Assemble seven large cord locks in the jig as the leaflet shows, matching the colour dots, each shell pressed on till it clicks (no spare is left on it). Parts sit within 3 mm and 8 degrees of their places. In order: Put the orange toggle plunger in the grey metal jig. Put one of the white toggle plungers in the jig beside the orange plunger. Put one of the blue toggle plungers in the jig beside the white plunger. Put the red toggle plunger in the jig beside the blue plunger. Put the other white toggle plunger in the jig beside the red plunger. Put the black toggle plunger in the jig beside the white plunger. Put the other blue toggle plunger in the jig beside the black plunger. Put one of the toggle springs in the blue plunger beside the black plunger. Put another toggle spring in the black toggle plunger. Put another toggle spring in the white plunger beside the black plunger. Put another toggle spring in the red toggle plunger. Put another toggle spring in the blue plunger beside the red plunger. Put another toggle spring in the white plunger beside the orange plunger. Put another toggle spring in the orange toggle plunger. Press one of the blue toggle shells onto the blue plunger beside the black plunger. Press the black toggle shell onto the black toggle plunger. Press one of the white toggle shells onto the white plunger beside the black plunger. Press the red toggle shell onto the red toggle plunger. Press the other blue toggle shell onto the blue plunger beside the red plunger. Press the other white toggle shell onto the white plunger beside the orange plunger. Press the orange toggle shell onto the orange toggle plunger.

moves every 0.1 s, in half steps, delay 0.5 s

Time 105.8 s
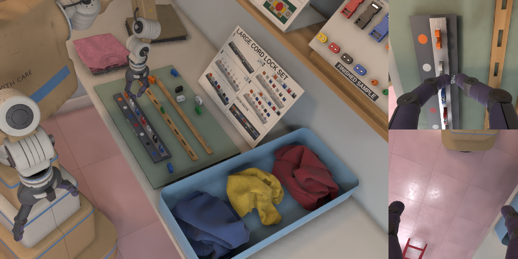C549 R449700352500600500562500579126t500426646i500574647e399624334 L481768520500600500585500553004t500510646i500490646e473655555

L494510499
L498512501
L498514501t500498499
L497512499
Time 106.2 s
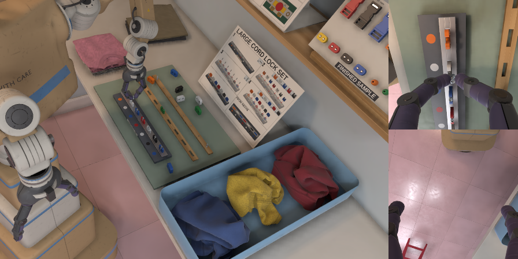C549 R449700352500600500562500579126t500426646i500574647e399624334 L477769518499600497585502553004t500510646i500490647e473655555

L497508499
hold
hold
L497498499
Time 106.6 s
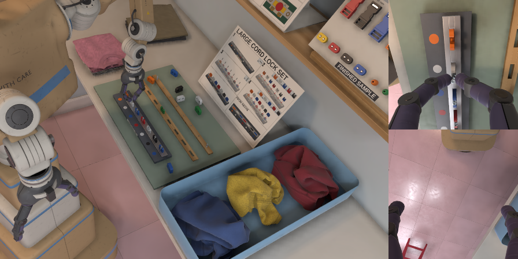C549 R449700352500600500562500579126t500426646i500574647e399624334 L476772518499600497585502553003t500511646i500491647e475657554

Lt500498500
hold
hold
hold
